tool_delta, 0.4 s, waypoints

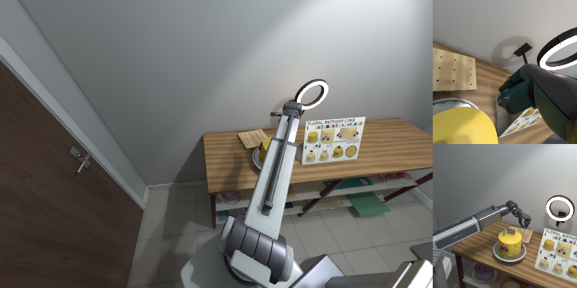R 422 578 720, 11 99 -3, 40 -1 91, 6, tips 15 38 121, 23 60 122, 6 58 122, -8 29 64, -17 31 57. Base. Camera 1655, 0 71 71, 100 0 0

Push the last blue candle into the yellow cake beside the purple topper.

R451416490502500527494t500510496i499495499m500496498r500500499l501500501 B500500500
